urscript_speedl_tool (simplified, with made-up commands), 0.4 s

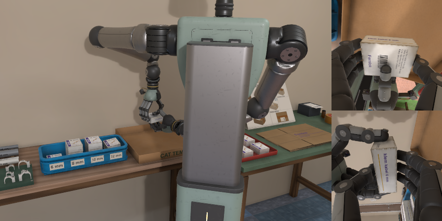R -47 523 1517, -68 1 73, 1 100 0, 28, tips 0 -24 144, 23 22 146, 0 22 146, -23 22 146. L -59 512 1531, 0 100 -3, 75 2 67, 81, tips 0 52 145, 23 -47 147, 0 -47 147, -23 -46 147. Base. Camera 1488, 1 30 95, 100 -2 0

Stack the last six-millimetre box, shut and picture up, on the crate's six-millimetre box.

right: speedl(in_tool([0.000, 0.000, 0.000, 0.00, 0.00, 0.02]), a=5)
right: rq_move(228)
right: set_thumb([0.000, 0.000, 0.000])
right: set_index([0.000, 0.000, 0.000])
right: set_middle([0.000, 0.000, 0.000])
right: set_ring([0.000, 0.000, 0.000])
left: speedl(in_tool([0.000, 0.001, -0.017, 0.00, 0.00, 0.00]), a=5)
left: rq_move(83)
left: set_thumb([0.000, 0.010, 0.000])
left: set_index([0.000, -0.008, 0.000])
left: set_middle([0.000, -0.008, 0.000])
left: set_ring([0.000, -0.008, 0.000])
set_base([0.000, 0.000, 0.000])
